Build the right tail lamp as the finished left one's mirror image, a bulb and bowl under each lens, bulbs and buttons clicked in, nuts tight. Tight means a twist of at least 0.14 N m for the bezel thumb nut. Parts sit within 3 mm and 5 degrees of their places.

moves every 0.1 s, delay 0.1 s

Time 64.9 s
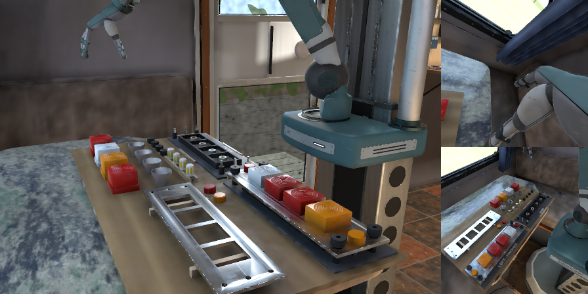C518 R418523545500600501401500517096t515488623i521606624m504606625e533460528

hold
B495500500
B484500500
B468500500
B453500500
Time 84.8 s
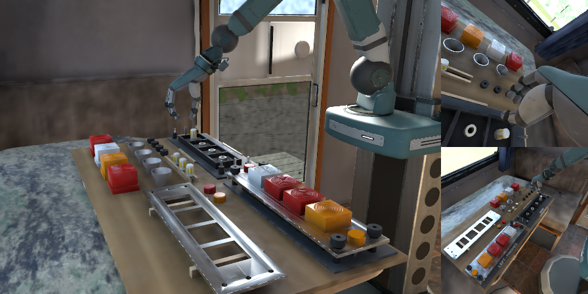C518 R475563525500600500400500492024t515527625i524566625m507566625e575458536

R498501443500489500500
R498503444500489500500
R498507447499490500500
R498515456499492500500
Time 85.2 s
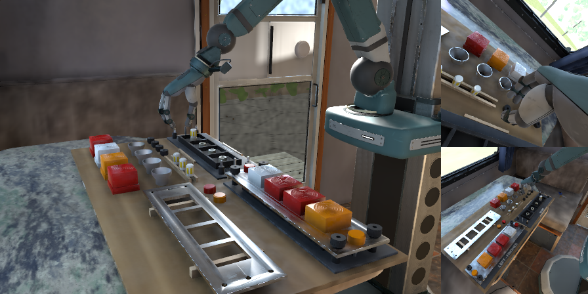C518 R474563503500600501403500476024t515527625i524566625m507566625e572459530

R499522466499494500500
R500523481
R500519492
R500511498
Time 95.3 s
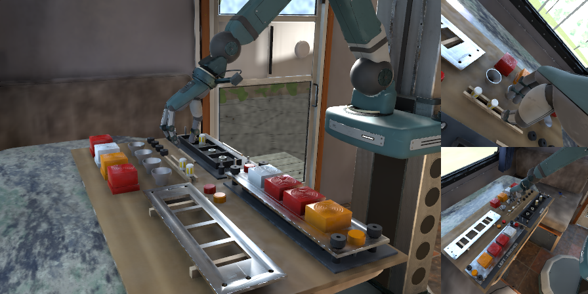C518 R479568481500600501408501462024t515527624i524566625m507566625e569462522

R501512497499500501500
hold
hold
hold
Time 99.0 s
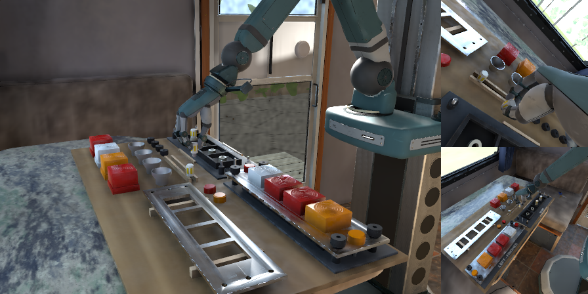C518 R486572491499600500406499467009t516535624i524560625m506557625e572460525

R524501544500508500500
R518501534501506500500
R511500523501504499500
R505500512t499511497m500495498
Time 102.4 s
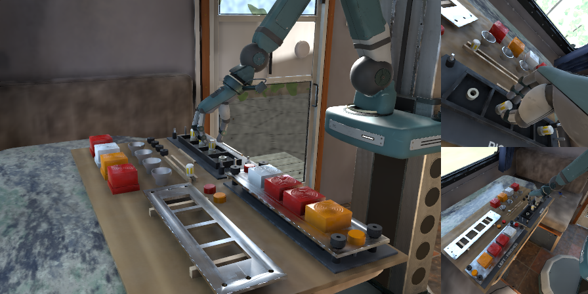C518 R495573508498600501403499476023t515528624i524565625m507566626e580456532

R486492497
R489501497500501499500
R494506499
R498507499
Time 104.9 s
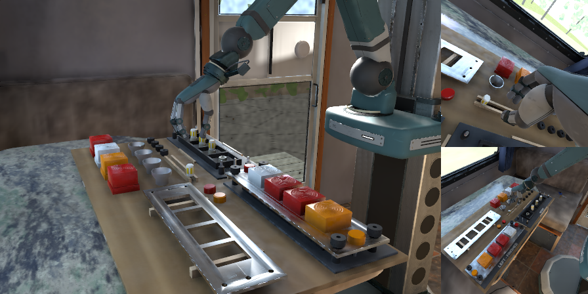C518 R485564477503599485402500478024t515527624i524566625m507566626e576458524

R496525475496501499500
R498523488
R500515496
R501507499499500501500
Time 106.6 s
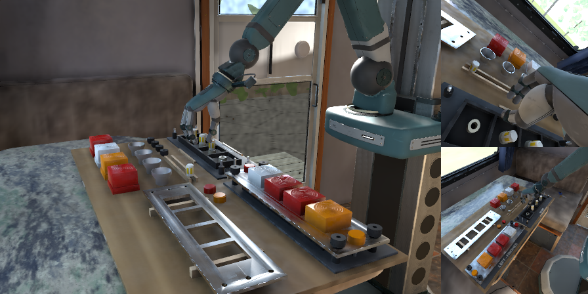C518 R489571500500600496403499477022t515528624i524565625m507565625e577457529

R501504514
R500507506501500500500
R500508502
R500511501
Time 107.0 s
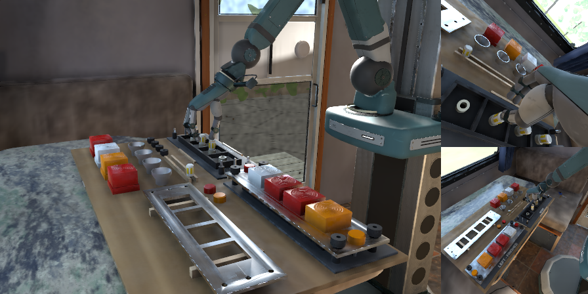C518 R490572507500600500403500478022t515528624i524565625m507565625e578457531

R500514501
R500516501t499499501
R500518501
R500520501t498497502
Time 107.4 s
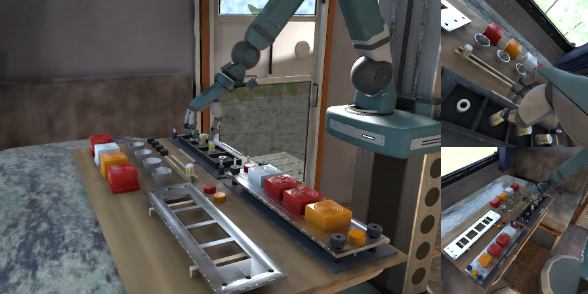C518 R490573507500600500403500478020t516530623i524565625m507565625e577457531

hold
R500520501
Rt498496502
hold
R500519501t498495503
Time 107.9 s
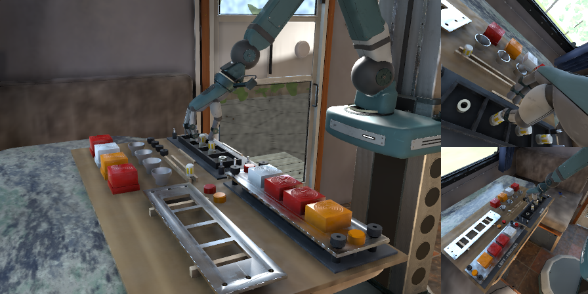C518 R490573507501600500403501478020t516530623i524565625m507565625e576457531

R500512501
R500502501
R500489500t499495502
R499476496499500502500t499494501i500501500m500501500
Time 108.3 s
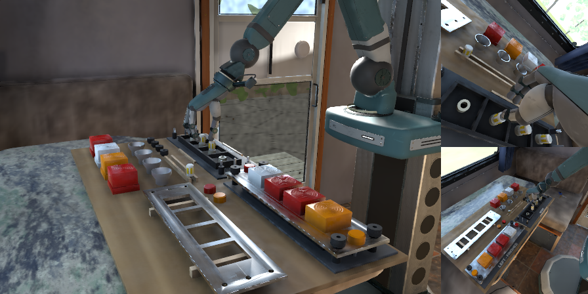C518 R490572507502600500403502478022t514528626i524565625m507565625e577457531

R496472480497500501500t500499499
R493481463494500500500t501502498
R490492451493500499500
R490498446492500499500
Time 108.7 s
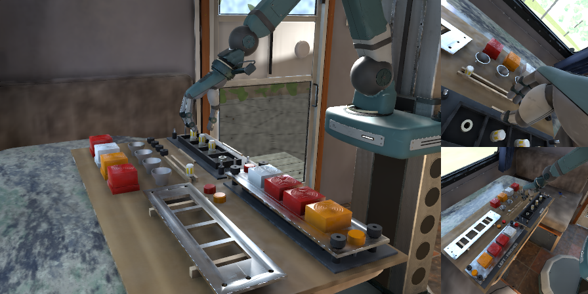C518 R488563497501600495403500478025t514526625i524566625m507566625e581456530

R490502445492501499500
R491505447492502498500t501500500
R493514456493502498500
R495523466495501499500
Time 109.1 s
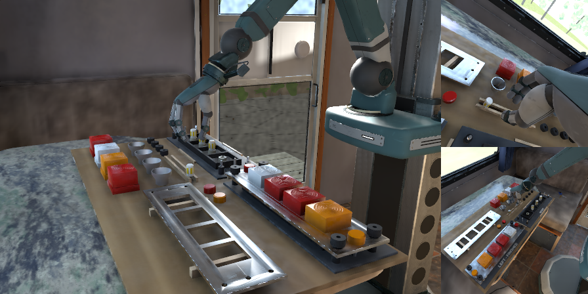C518 R484564475504599484402500479024t515527624i524566625m507566625e575459524

R497525481497500500500
R499520492
R501511498
R501504500
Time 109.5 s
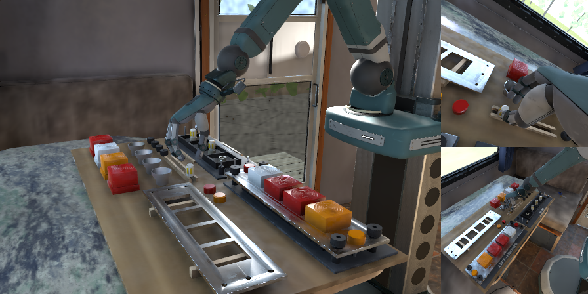C518 R483573468504598481402500479024t515527624i524566625m507566625e568464518

hold
hold
R500501500
R500502500
R500506500
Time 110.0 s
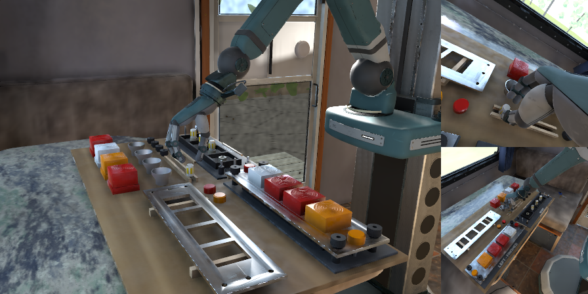C518 R483573468504598480402500479024t515527624i524566625m507566625e567464518

R500510500
R500512500
R500511500
R500508500
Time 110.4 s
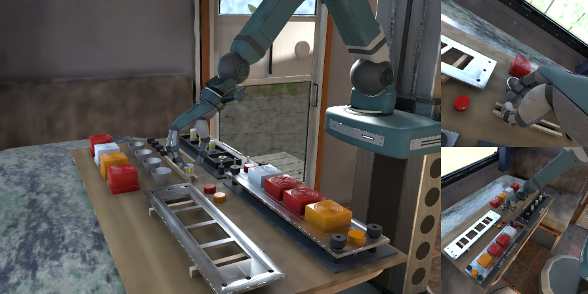C518 R483577468504598480402500479024t515527624i524566625m507566625e566465517

R500505500
hold
hold
Rt500505500i500495500m500495500
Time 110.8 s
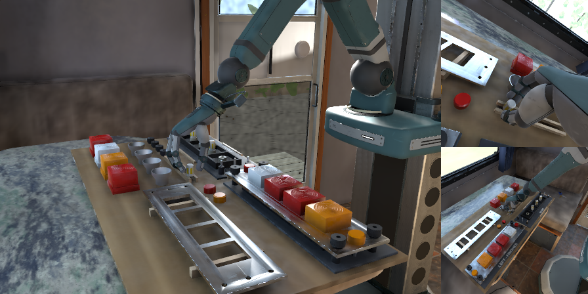C518 R483579468504598480402500479024t515527624i524566625m507566625e564466516

hold
Rt500505500i500495500
Rt500505500i500495500m500495500
Rt500504500i500495500m500495500
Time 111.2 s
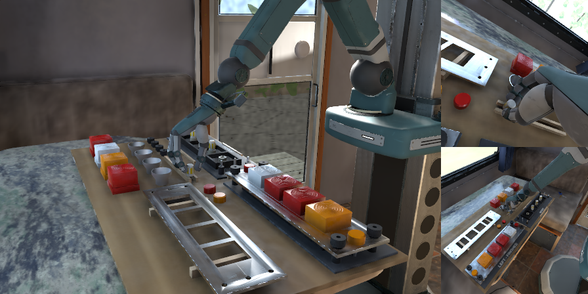C518 R483579468504598480402500479014t515532624i524561625m507561625e564466516

Rt500504500i500495500m500495500
Rt500502499i500499499m500499499
Rt500507498i499498499m499498499
R500501500t501511496i499497498m499497497
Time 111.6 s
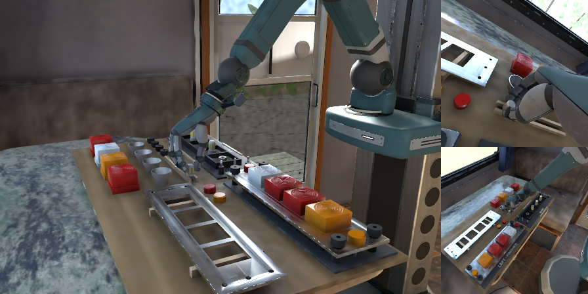C518 R483579468504598480402500479011t515533625i524558626m507559626e564466516

Ri499496499m499496498
Rt501511497i499494498m500495498
Rt501510497
hold
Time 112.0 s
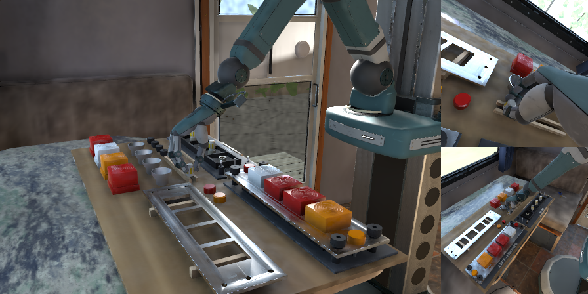C518 R483579468504598480402500479009t515535624i524559625m506559625e564466516

hold
R500493500
R502486502
R510483513500502500500
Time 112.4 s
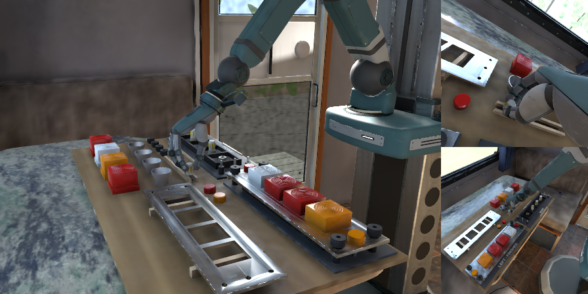C518 R483578468504598480402500479009t515535624i524558625m506559625e565466516

R519485525500503500500
R527491535500505500500
R530497540500505500500
R530500540500506499500
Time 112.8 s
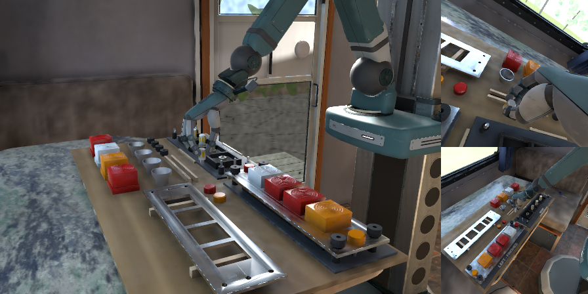C518 R492573479503598480401499484009t515535624i524558625m506559625e573460522

R527500536500505499500
R520500527500504500500
R513500518501503500500
R506500509
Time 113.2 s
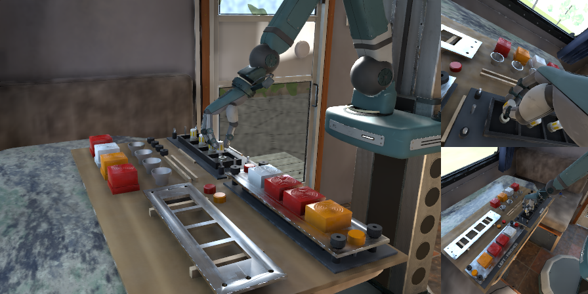C518 R502572492501598479400499491009t515535624i524558625m506559625e582455529

hold
R499500501
hold
hold
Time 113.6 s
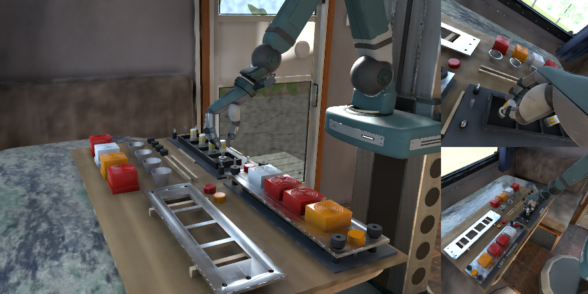C518 R502573493502598480400500492009t515535624i524558625m506559625e584455529

R500500500500500500500
R500500500501499500500
R501501500502497502500
R500502500502496502500
R500504499
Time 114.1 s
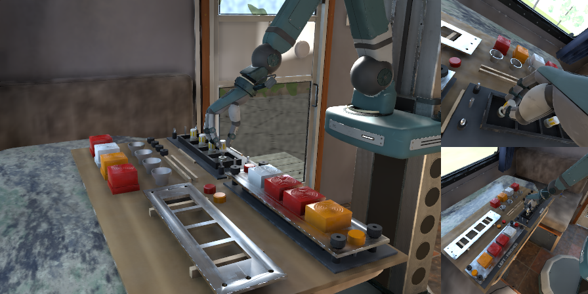C518 R503573494501598482401499489009t515535624i524558625m506559625e584455529

R500505500
R501506500
R500506500
R500506500
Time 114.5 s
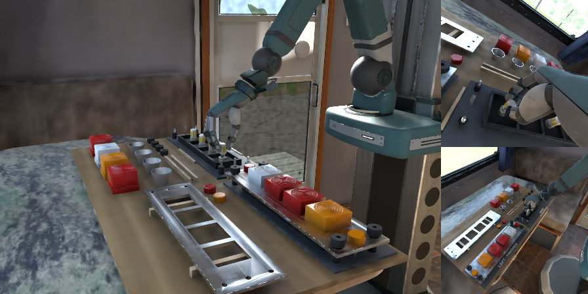C518 R503575493501598482401498488009t515535624i524558625m506559625e582455529

R500505500
hold
R500502500
hold
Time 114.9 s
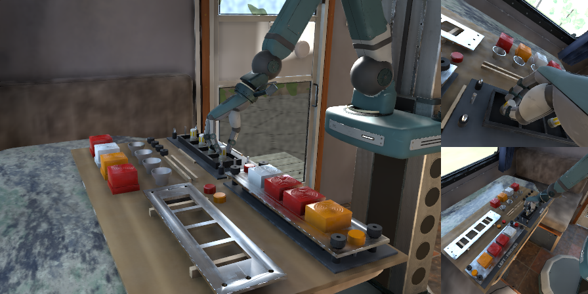C518 R503577493501598482401498488009t515535624i524558625m506559625e581456528

hold
Rt500507498i499496499m500496498
Rt500502500i500499500m500499500
Rt500499500i500501500m500501500
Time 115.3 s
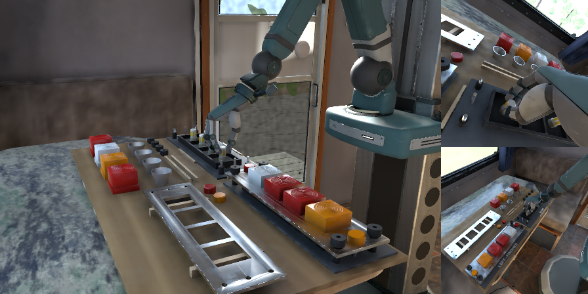C518 R503577493501598482401498488009t515535624i524559625m507559625e581456528

Rt500497500i500503500m500503500
Rt500495500i500505500m500505500
hold
Ri500504500m500503500
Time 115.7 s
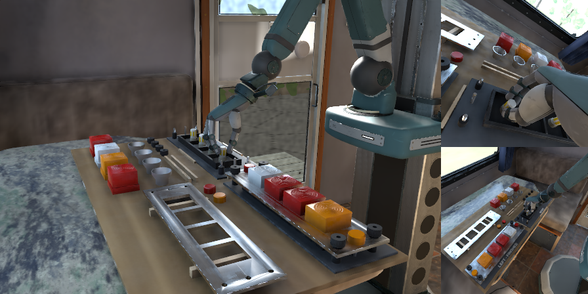C518 R503577493501598482401498488015t515532624i524561625m507562625e581456528

Rm500502500
hold
hold
R500498500
R500492500
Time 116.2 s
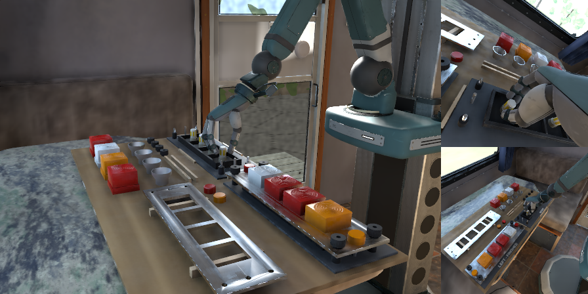C518 R503577493501598482401498488021t515529624i524565625m507565625e580456528

R499485500501498501500
R495485498505494501500
R491490496508489501500
R489496494510487501500
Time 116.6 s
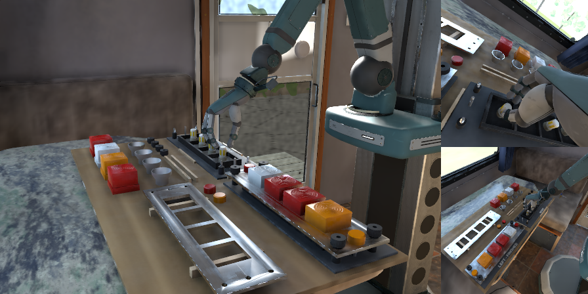C518 R502572493500599485401498484022t515529624i524565625m507565625e584455529

R490499494510487501500
R493500496508489501500
R495500497505493501500
R498503499
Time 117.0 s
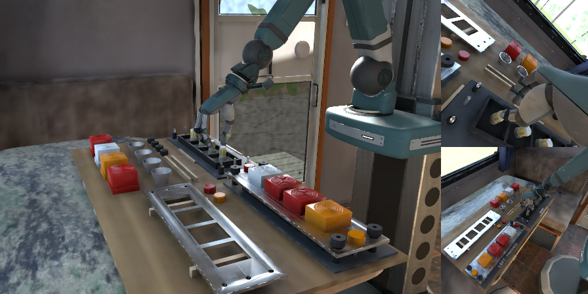C518 R498571492501600498406500467022t515529624i524565625m507565625e581456528

R500507499501499500500
R500509500
R500511500
R500514500
